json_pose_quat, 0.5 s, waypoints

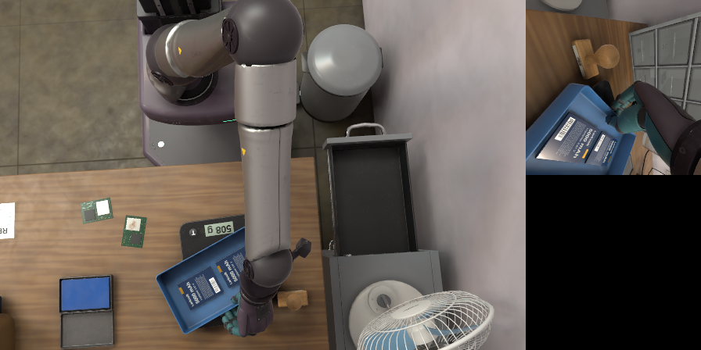R 550 88 323, -3 -55 -84, 91 33 -25, 1, tips 15 39 124, 21 55 127, 4 55 123, -13 53 120, -28 53 109. Camera 422 146 1250, -14 1 -99, 6 100 0
{"arm": {"position": [0.550, 0.088, 0.323], "rotation": [0.142, 0.522, 0.803, -0.249], "gripper": 0.001, "thumb": [0.015, 0.039, 0.124], "index": [0.021, 0.055, 0.127], "middle": [0.004, 0.055, 0.123], "ring": [-0.013, 0.053, 0.120], "little": [-0.028, 0.053, 0.109]}}

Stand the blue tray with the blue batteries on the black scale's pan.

{"arm": {"position": [0.550, 0.088, 0.322], "rotation": [0.143, 0.522, 0.803, -0.250], "gripper": 0.021, "thumb": [0.015, 0.030, 0.124], "index": [0.022, 0.070, 0.124], "middle": [0.004, 0.062, 0.124], "ring": [-0.013, 0.064, 0.121], "little": [-0.027, 0.066, 0.109]}}
